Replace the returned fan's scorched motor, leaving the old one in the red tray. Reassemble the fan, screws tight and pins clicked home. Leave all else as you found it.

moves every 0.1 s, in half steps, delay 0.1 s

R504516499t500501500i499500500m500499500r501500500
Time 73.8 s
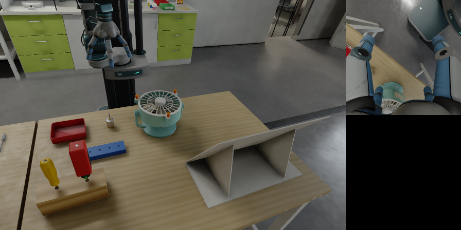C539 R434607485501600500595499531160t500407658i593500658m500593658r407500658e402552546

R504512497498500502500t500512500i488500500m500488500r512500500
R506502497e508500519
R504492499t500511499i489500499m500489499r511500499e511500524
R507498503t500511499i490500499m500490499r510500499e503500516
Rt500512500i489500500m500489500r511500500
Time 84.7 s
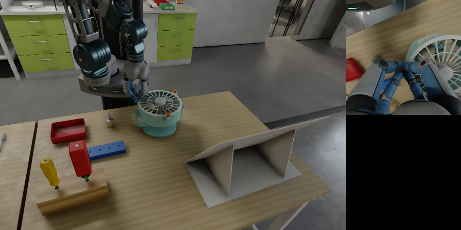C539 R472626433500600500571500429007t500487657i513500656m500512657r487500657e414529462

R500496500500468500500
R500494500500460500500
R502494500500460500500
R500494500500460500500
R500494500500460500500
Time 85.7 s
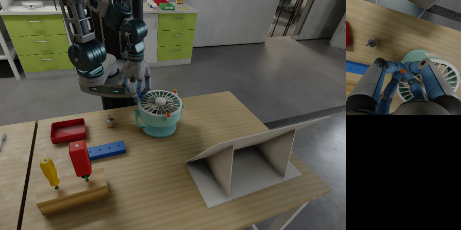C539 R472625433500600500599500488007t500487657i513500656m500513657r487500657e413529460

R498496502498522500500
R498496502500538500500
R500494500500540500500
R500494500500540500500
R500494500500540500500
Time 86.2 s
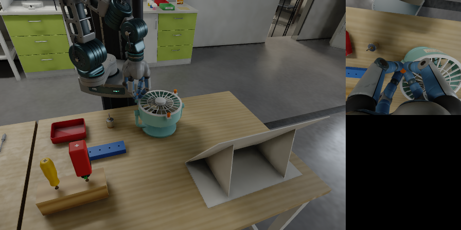C539 R473624433500600500594500466007t500487657i513500656m500513657r487500657e412529460

R500496500500540500500
R500498502500540500500
R500498502500540500500
R500498500502536500500
R500498500502522500500
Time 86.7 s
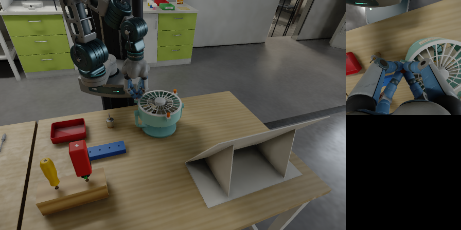C539 R472624433500600500575500434007t500487657i513500656m500513657r487500657e412529461

R500500500500508500500
hold
hold
R500476500t500519489i471499481m500471480r530499480
R499452494500498500500t500516491i475499484m500475484r526499484
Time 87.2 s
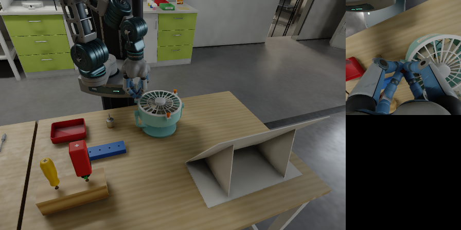C539 R472623433500600500571500429007t500487657i513500656m500513657r487500657e412529461

R489452465500492500500t500514492i478499486m500478486r523499486
R479468433500484500500t500513494i480499489m500480488r521499488
R472488412500478500500t500512494i482499490m500482489r519499489
R471504404500474500500t500511495i483499491m500483490r518499490
R471524404498476500500i484499491m500484491r517499491
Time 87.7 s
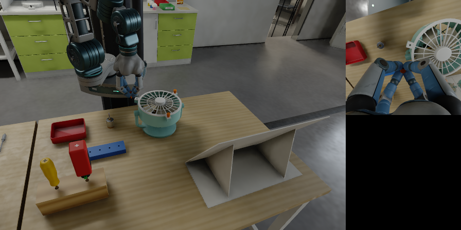C539 R468614419501600500579500439008t500486657i513500657m500513657r486500657e412529461

R472542408498478500500i484499491r517499491
R474556418498478500500t500510495i484499491m500485491r516499491
R477568425498480500500i485499492r516499491
R482578438498484500500
R486582452498488500500i485499492m500485492r516499491
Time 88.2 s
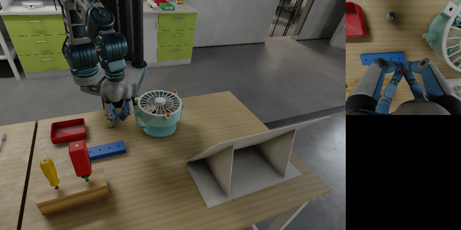C539 R461628396500600501590500456008t500486657i513500657m500513657r486500657e420530448

R493578473i485499492r516499491
R496570489i485499492r516499492
R500560498i485499492r516499492
R500548500i485499492r515499492
R502528502i486499492r516499491
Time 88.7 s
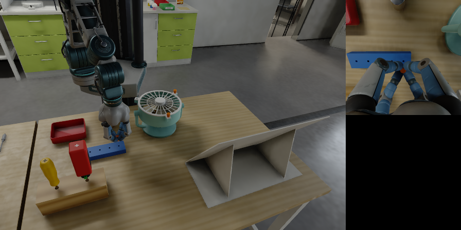C539 R459647391500600501591500459008t500486657i513500657m500513657r486500658e427534436

Ri486499492r516499491
Ri486498492m500486492r516498491
R500498500i485498492r515498491
Ri486498492r515498491
Ri486498492r515498492
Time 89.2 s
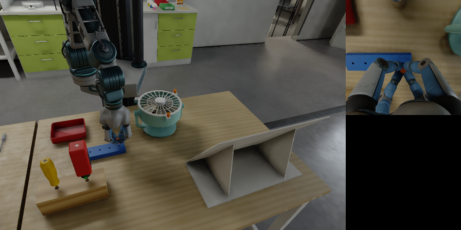C539 R459649391500600500591500459008t500486657i513500657m500513657r486500657e428535434

R500502500i486498492r515498492
R502508500i486498492r515498492
R502512500i486498492r515498492
R502512500i486498492r515498492
R500510500i486498492r515498492
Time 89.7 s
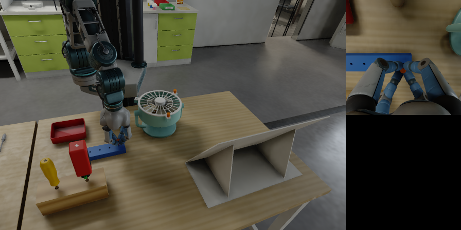C539 R459650391500600500591500459008t500486657i513500657m500513657r486500657e429535434

R500510500i486498492r515498492
R500510500i486498492r515498492
R500512500i486498492r515498492
R500512500i486498492r515498492
R500512502i486498492r515498492
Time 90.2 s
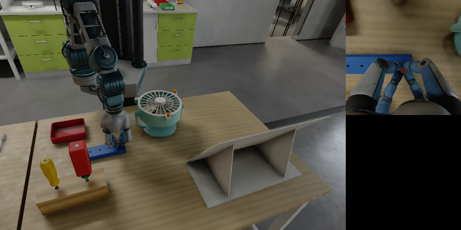C539 R459654391500600500591500459008t500486657i513500657m500513657r486500657e430536432

R502508502i486498492r515498492
Ri486498492r515498492
R500500500i486498492r515498492
Ri486498492r515498492
Ri486498492r515498492
Rt500505497i493499496m500493496r508499496
Rt500499500i500500501m500499500r499500500
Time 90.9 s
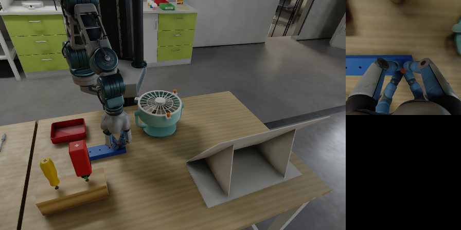C539 R459655391500600500591500459008t500486657i513500657m500513657r486500657e430537431

Rt500498500i502500500m500502500r498500500
Rt500496500i504500500m500504500r496500500
Rt500496500i504500500m500505500r496500500
Ri503500500
Rm500502500r497500500
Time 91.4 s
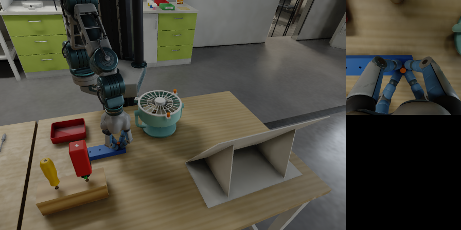C539 R459655391500600500591500459018t500481657i518500657m500518657r482500657e430537431

Rt500499500r497500500
Rt500499500r499500500
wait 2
R500474500
R502444500
R503414504i501500500m500501500
R508400509
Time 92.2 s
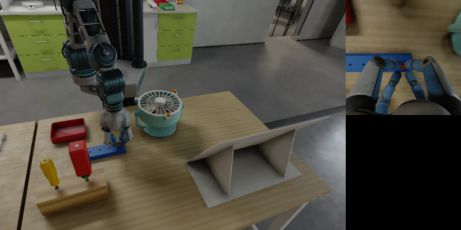C539 R459649391500600500591500459020t500480657i519500657m500519657r480500657e428535434

R518398521500502500500i501500500
R531404535500506500500i501500500
R547416550500508502500e484488544
R557430560502510502500
R565452571502512500500
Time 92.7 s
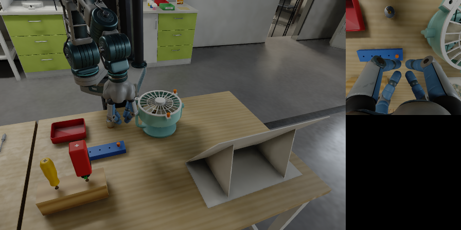C539 R465624398500600499590499456021t500480657i520500657m500520657r480500657e422530448

R572474577502514500500
R575488583502516502500
R575494581502516500500
R577494581500514500500
R575496581500514500500
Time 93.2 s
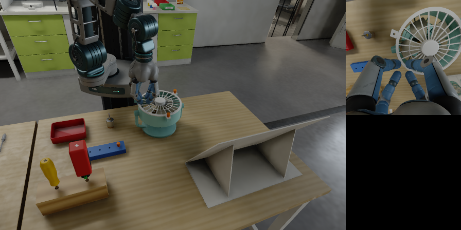C539 R484617418500600499583500444021t500480657i520500657m500520657r480500657e425529454

R575496583502514500500
R575496581502514500500
R573496579502514500500
R570496576500512498500
R557496562500510498500
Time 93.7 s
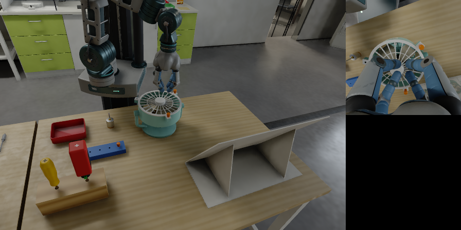C539 R504615439499600500575500434021t500480657i520500657m500520657r480500657e437529457

R539498545502508500500
R521498522502504500500
hold
hold
hold
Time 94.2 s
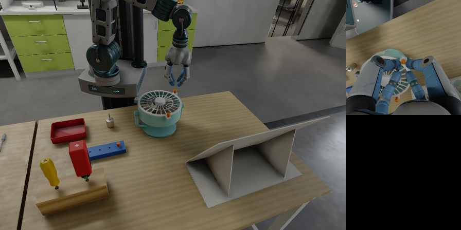C539 R513615450500600500571500430021t500480657i520500657m500520657r480500657e444529459

R500520498
R500538498
R500544498
R500538500
R500530500
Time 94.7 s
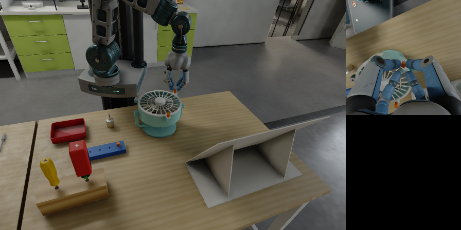C539 R513621449500600500571500430021t500480657i520500657m500520657r480500657e446529458

R500522500
hold
hold
Rt500505500i495500500m500496500r504500500
hold
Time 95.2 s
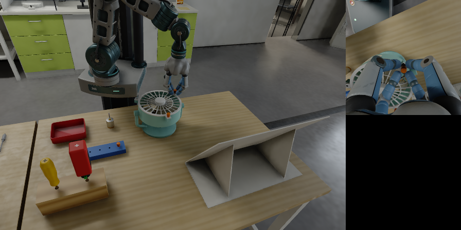C539 R513626449500600500571500430021t500480657i520500657m500520657r480500657e448530458

Rt500505500i495500500m500495500r504500500
Rt500505500i495500500m500495500r504500500
R500502500t500505500i500500499m500495500r504500500
Rt500500499m500501500r504500501
Rt500505497i491500496m500493496r505500497
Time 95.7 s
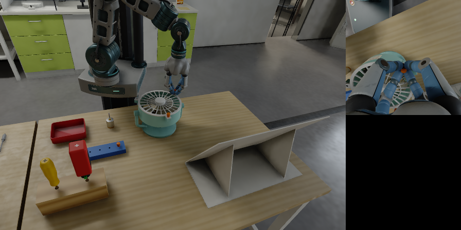C539 R513626449500600500571500430010t500486659i516500658m500515658r486500658e448530458

Rt500514492i478500489m500480488r517500490
Rt500521487i468500480m500469479r528500480
Rt500522486i467500477m500467477r530500478
hold
hold
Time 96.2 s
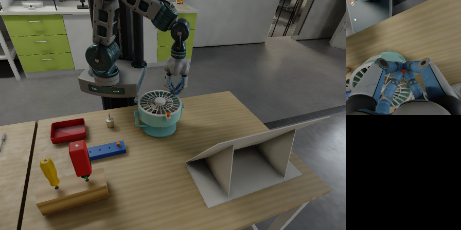C539 R513626449500600500571500430007t500488657i514500657m500514657r488500656e448530458

R500498500500484500500r529500479
R500496500500468500500t500521487
R500496500500460500500
R500494500500460500500
R500494500500460500500
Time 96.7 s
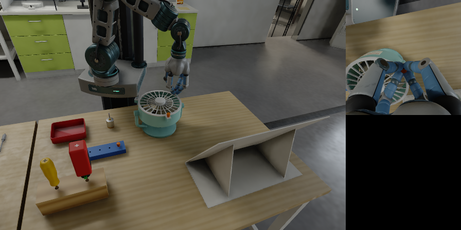C539 R513626449500600500585500447007t500488657i514500657m500514657r488500656e448530458

R502494500500460500500
R502494502500460500500
R500494502500462500500
R500494502500462498500
R500494502500466498500
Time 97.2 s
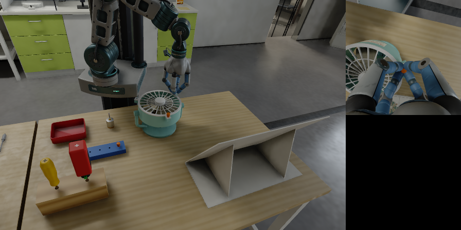C539 R513625449500600500598500481007t500488657i514500657m500514657r488500656e448530457

R500494500500492500500
R500494500500522500500
R502494502500538500500
R500494502500542500500
R500496502500540500500
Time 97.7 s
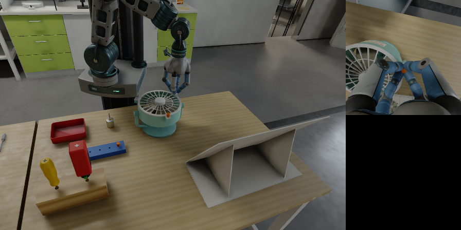C539 R513625449500600500596500473007t500488657i514500657m500514657r488500656e447530457

R500496502500540500500
R500494502500540500500
R500496500500540500500
R500498500500538500500
R500498500500536500500
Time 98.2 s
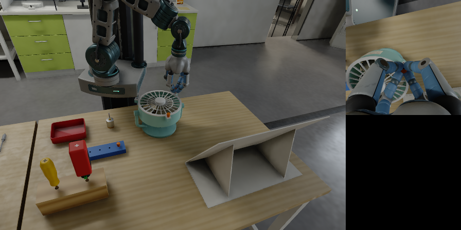C539 R513624449500600500580500440007t500488657i514500657m500514657r488500656e447530458

R500498500500522500500
R500498500500508500500
Rt500519489i470500481m501470480r527500482
Rt500520488i469500479m501469478r528500480
R500500500500498500500i467500478m501467477r530500479
R500500500500484500500m501467477
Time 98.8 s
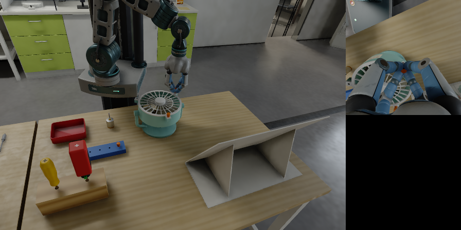C539 R513624449500600500571500430007t500488657i514500657m500514657r488500656e447529458

R500498500500468500500m501468477
R498498500500460500500t500521487m501468477
R498498500500460500500m501468477
R500500500500462500500i467500477m502468477
R500500500500462500500m502468477
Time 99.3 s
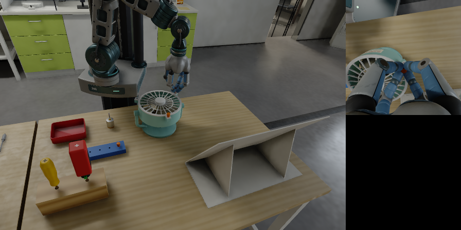C539 R513623449501600500587500451007t500488657i514500657m500513657r488500656e447530458

R500500500500460500500m502468477
R500500500498460500500m502468477
R500500500498460500500m502468477r530500478
R500500500500462500500m502468477
R500500500500462500500t501520488m502468477
